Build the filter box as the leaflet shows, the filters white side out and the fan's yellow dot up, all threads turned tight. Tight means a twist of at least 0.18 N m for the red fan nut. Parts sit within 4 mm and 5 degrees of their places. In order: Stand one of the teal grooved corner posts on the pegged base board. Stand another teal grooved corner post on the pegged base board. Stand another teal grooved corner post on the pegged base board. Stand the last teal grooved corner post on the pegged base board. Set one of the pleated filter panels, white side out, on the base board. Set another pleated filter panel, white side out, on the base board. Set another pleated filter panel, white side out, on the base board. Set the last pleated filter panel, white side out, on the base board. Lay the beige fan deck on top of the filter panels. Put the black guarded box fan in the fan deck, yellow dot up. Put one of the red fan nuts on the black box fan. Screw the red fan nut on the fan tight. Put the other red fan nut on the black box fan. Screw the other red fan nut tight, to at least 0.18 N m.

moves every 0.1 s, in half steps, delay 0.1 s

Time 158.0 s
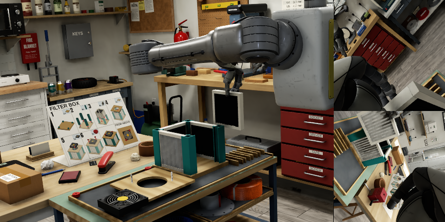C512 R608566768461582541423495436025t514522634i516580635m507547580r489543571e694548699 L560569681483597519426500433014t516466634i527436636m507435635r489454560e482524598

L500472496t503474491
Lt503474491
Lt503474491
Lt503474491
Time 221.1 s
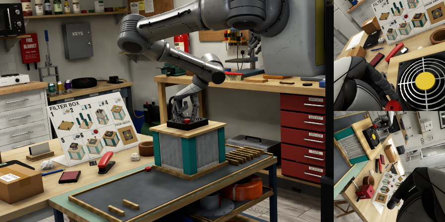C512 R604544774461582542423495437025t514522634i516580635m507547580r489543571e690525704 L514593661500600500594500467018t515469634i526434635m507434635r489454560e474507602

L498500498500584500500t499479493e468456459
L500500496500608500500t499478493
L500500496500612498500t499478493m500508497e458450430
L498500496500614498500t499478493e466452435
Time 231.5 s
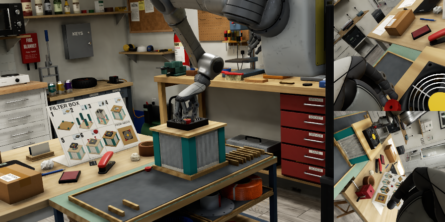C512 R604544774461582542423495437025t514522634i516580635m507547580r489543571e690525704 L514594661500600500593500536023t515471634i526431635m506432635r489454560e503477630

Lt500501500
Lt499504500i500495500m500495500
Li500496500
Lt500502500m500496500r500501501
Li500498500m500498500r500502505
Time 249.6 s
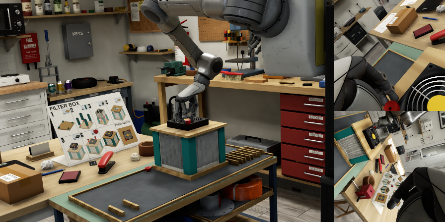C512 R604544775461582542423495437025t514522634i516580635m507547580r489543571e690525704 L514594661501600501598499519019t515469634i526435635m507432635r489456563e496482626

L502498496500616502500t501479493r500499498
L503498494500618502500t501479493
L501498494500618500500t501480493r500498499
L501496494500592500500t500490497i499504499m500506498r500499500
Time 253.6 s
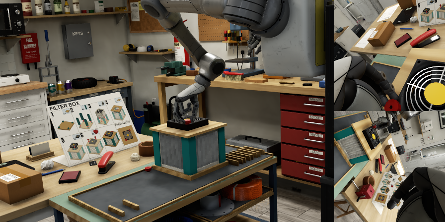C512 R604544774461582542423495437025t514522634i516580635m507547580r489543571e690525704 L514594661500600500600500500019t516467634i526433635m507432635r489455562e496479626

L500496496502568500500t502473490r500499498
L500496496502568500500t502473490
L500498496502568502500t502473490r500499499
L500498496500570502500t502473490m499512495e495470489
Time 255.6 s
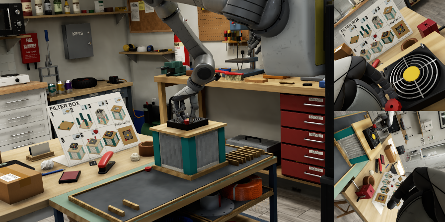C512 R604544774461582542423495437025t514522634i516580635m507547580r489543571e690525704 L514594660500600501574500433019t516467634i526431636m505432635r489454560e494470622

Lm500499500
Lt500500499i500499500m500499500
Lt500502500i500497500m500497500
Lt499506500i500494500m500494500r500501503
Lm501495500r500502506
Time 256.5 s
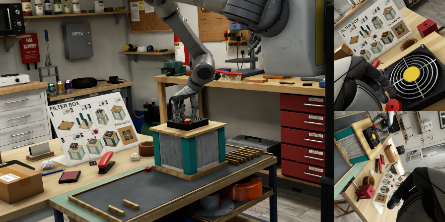C512 R604544774461582542423495437025t514522634i516580635m507547580r489543571e690525704 L514593660500600501574500432034t514475634i526424636m506425635r489456569e493469621

L500454498m500499500
L500432498
L500412496
L500400496e511410465
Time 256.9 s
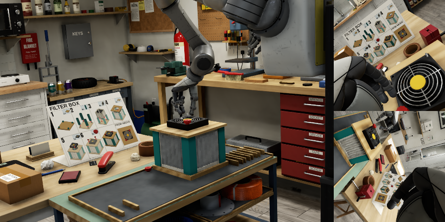C512 R604544774461582542423495437025t514522634i516580635m507547580r489543571e690525704 L514581660500600501574501433034t514474635i526425636m506424635r489457571e494458617

L500398496e514410459
L500404496e512418457
L500426496e507440465
L500450498e506462476
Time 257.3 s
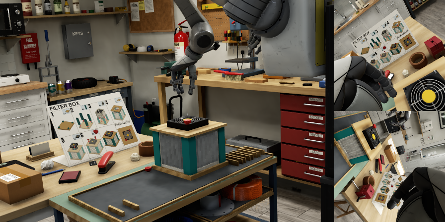C512 R604544774461582542423495437025t514522634i516580635m507547580r489543571e690525704 L514562660500600501574501432034t514474635i526425636m506424635r489457571e496441609

L498476498e503484488
Le500496496
hold
hold
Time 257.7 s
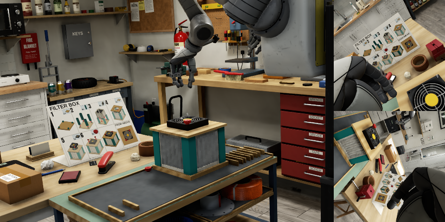C512 R604544775461582542423495437025t514522634i516580635m507547580r489543571e690525704 L514559660500600501574500432034t514474635i526425636m506424635r489457571e496439607

hold
hold
hold
L500500496
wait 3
R500502496 L500502496
R500512496e494516503 L500514496e500518504
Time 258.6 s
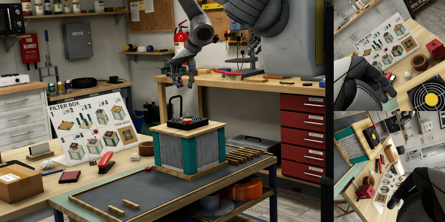C512 R604544774461582542423495437025t514522634i516580635m507547580r489543571e690526704 L514559660500600501574500432034t514474635i526425636m506424635r489457571e496439607

R500530496e494532503 L500532496e500534502
R498544496e494546503 L500546496e500550504
R498554498e494552501 L500554498e497556508
R500548498e494548501 L500548498e499552506
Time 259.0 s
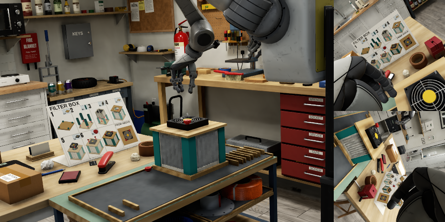C512 R604551774461582542423495437025t514522634i516580635m507547580r489543571e690534704 L514566660500600500574500432034t514474635i526425636m506424635r489457571e496448608

R500542496e496546504 L500544496e500546502
R500538496e496544504 L501542494e500546500
R501542494e494548503 L501546494e500550502
R500538496e494546503 L498540498e500544500
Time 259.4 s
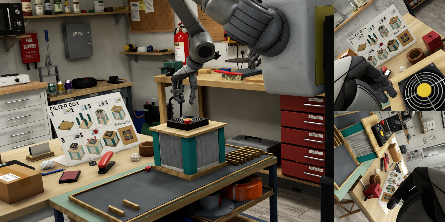C512 R604561774461582542423495437025t514522634i516580635m507547580r489543571e690543704 L514576660500600501574500432034t514474635i526425636m506424635r489457571e496457608

R500528496e493538505 L498528498e503534494
R500510498
hold
hold
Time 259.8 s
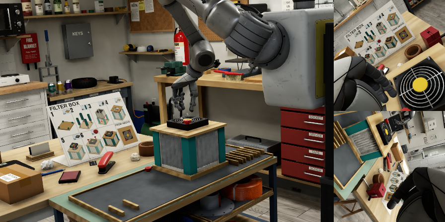C512 R604566775461582542423495437025t514522634i516580635m507547580r489543571e690548704 L514581660500600501574500432034t514474635i526425636m506424635r489457571e496461607

hold
hold
B500499500
B500491500
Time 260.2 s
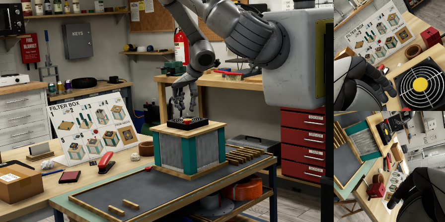C512 R604566774461582542423495437025t514522634i516580635m507547580r489543571e690548704 L514581660500600501574500432034t514474635i526425636m506424635r489457571e496461607

B500478500
B500465500
B499455499
B499450499
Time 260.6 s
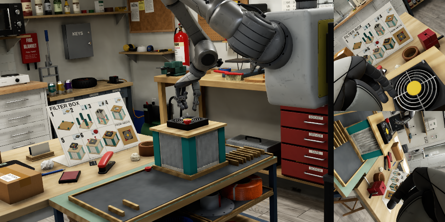C512 R611566780462582542423496437025t514522634i516580635m507547580r489543571e700548712 L521581666500600501574500432034t514474635i526425636m506424635r489457571e506461615

B499450499
B500457500
B500468500
B500482500
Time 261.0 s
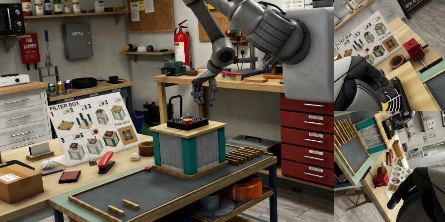C512 R628567795461582541423495437025t514522634i516580635m507547580r489543571e713548724 L537581680500600500574500432034t514474635i526425636m506424635r489457571e519461627

hold
hold
hold
hold
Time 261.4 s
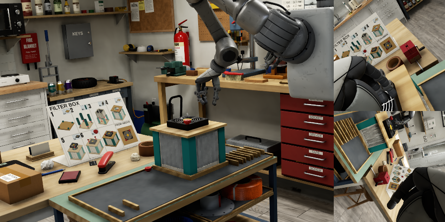C512 R628566795461582542423496437025t514522634i516580635m507547580r489543571e714548725 L538581681500600501574500432034t514474635i526425636m506424635r489457571e520461628

hold
hold
hold
hold
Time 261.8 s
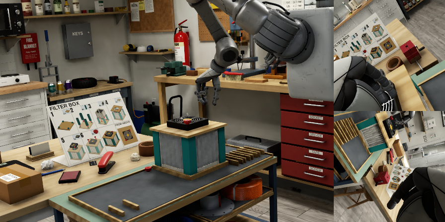C512 R629567796461582542422495437025t514522634i516580635m507547580r489543571e714548725 L539581682500600500574500432034t514474635i526425636m506424635r489457571e521461628

hold
hold
hold
Lt499504500i499494501m500504498
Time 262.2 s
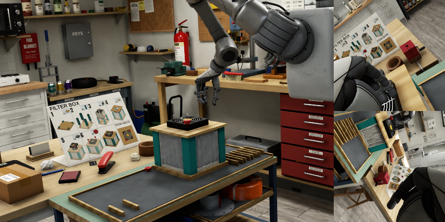C512 R629566796461582542422496437025t514522634i516580635m507547580r489543571e714548725 L538581681500600501574500432034t514474635i526425636m506424635r489457571e520461628

Lt498514501i497482502m499518486
Lt496525501i494472501m499527467
Lt496528499i495472498m500522458
Lt497521497i494483496m501508467
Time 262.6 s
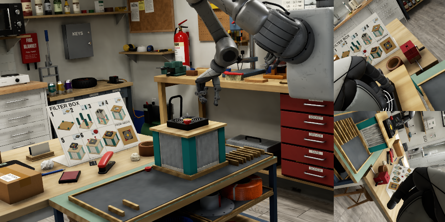C512 R629566796461582542422495437025t514522634i516580635m507547580r489543571e714548725 L538581682500600501574500432054t511494636i522399638m505449609r489457571e520461628

Lm501502484
Lm501501493
Lm500500495
L500498498t500496501i499499500
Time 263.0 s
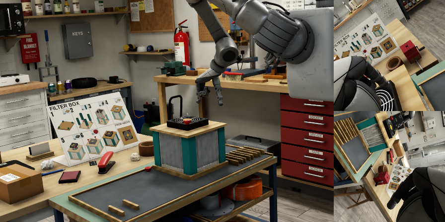C512 R629566796461582542422495437025t514522634i516580635m507547580r489543571e714548725 L538581682500600501574500432070t509509633i517393636m507454583r489457571e520461628

L500492500502496498500t501492501i499502500
L500484502503490494500t502490501i500506500
L497476508505480490500t502490500i500509500
L497472512507474487500t502490500i500509500
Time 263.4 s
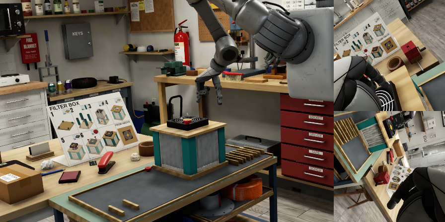C512 R629566796461582542422495437025t514522634i516580635m507547580r489543571e714548725 L538579682503600502577499436059t510500634i516398636m506453581r489457571e520460627

L497474516510468483500t502490500i500509500
L494480518510466481500t502490500i500510500
L492484517510466483500t502490500i500509499
L494484518510466483500t502491500i500509499
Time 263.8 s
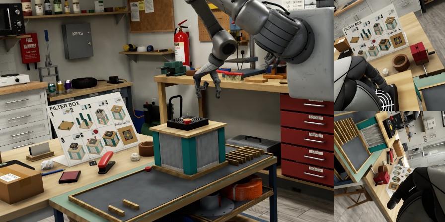C512 R629566796461582542422495437025t514522634i516580635m507547580r489543571e714548725 L538575687513599510589493455039t512487634i516410636m506453581r489457571e516461624

L495486516508464483500t502491500i500509500e492508497
L493488513508464483500t501492500i500510500
L493488515508464483500t501493500i500505500
L491488515510464483500t500499500i500505500
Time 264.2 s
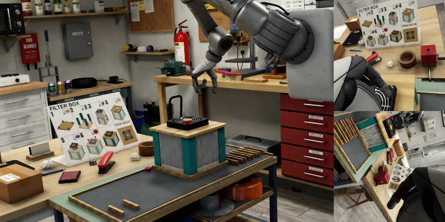C512 R629566796461582542422495437025t514522634i516580635m507547580r489543571e714548725 L537572691521596520596483478023t514476634i517422635m506453581r489457571e514462622

L491490513508464483500t500498500
L489490513507466485500t500498499i500504499m500500499
L489490513507466485500t501489498i501511498m500500497r500500498
L489490513507464485500t500499500i499501500m501500500r500500501
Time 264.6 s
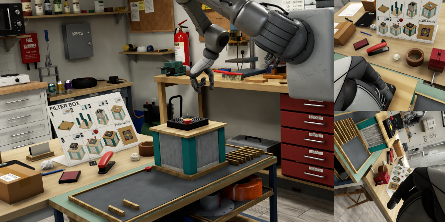C512 R629566796461582542422495437025t514522634i516580635m507547580r489543571e714548725 L535570695526592531596472502017t515473634i517426635m506453580r489457571e512465621

L489492511507464485500t500497500i500503500m501500500r500499500
L487492511505464484500t499504501i499495501m500500502r500500501e494510503
L485492509505464484500
L485492509505464484500
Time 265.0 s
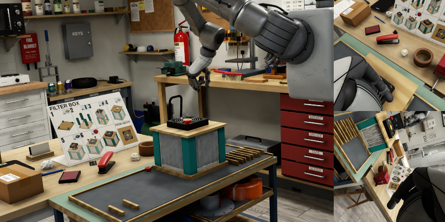C512 R629566796461582542422495437025t514522634i516580635m507547580r489543571e714548725 L533568699526587542589461525014t515471634i517428635m507453580r489456571e510466621

L485494509505462484500
L485494509505462486500
L485494507505464486500
L485494507505464486500
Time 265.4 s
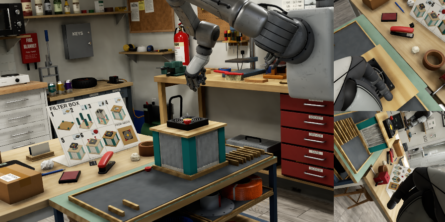C512 R629566796461582542422495437025t514522634i516580635m507547580r489543571e714548725 L529567701523583551575451546017t515472634i516426635m507453581r489457571e508469621

L484494505503462484500
L482494504503462486500
L482496502503464486500
L482498502503464486500
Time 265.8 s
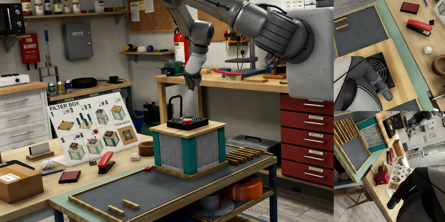C512 R629566796461582542422495437025t514522634i516580635m507547580r489543571e714548725 L526566704516579559555443562017t515473634i516426635m507453581r489457571e506471620

L482498502503462486500
L480496502503462486500e498510504
L480496500501464486500
L480496500501464486500
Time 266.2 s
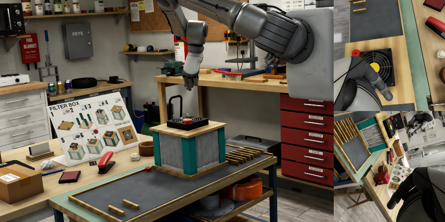C512 R629566796461582542422495437025t514522634i516580635m507547580r489543571e714548725 L521566705507577563530438572017t515473634i516426635m507453581r489457571e505473619

L480498498501462486500
L480500496501462486500
L480500496499462488500
L480498496499462488500
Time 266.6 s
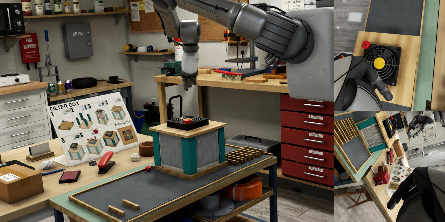C512 R629566796461582542422495437025t514522634i516580635m507547580r489543571e714548725 L517566705498577564503436577017t515473634i516426635m507453581r489457571e503475619

L480500496499462488500
L480500496499462486500
L478500494499464486500
L479500492499464488500
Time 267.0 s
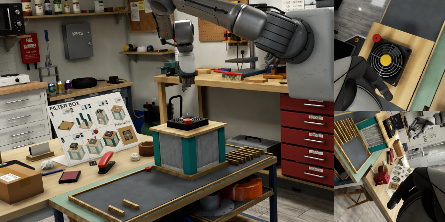C512 R629566796461582542422495437025t514522634i516580635m507547580r489543571e714548725 L512566705488578561476438575017t515473634i516426635m507453581r489457571e501478618

L479502492499462488500
L481502492497462488500
L479502490497462488500
L479502490497464486500
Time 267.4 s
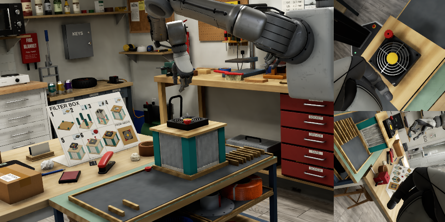C512 R629566796461582542422495437025t514522634i516580635m507547580r489543571e714548725 L507567704479581555452443566017t515473634i516426635m507453581r489457571e499481616

L479502490497462486500
L479502490497462488500e494514499
L479502488497462488500e494510495
L479502486497464488500e494510497
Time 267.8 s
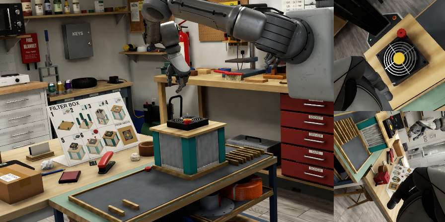C512 R629566796461582542422496437025t514522634i516580635m507547580r489543571e714548725 L503568702473585546430450551017t515473634i516426635m507453581r489457571e498483615

L479504486495464486500e492516495
L479502486495462486500
L479504486495462488500
L479504486495464488500
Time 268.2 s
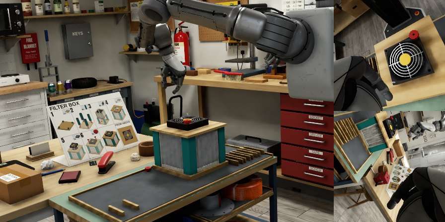C512 R629566796461582542422495437025t514522634i516580635m507547580r489543571e715548725 L499569700471588537416458535017t515473634i516426635m507453581r489457571e496484613

L479504484495464486500
L478504482495464486500
L478504482493462487500
L477504484493462487500
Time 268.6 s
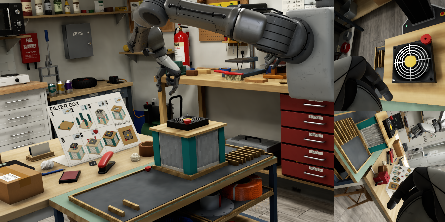C512 R629566796461582542422495437025t514522634i516580635m507547580r489543571e714548725 L494570696472593524405469509017t515473634i516426635m507453581r489457571e493488610

L479504484493464485500
L478504482495464486500
L478504480495464486500
L480504482495466486500
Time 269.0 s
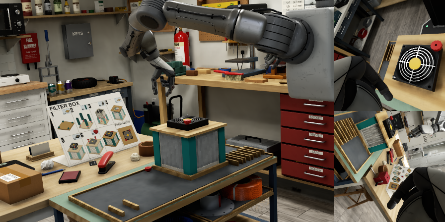C512 R629566796461582542422495437025t514522634i516580635m507547580r489543571e714548725 L490571693477596512404479485017t515473634i516426635m507453581r489457571e491490606

L487502487495478491500
hold
hold
hold
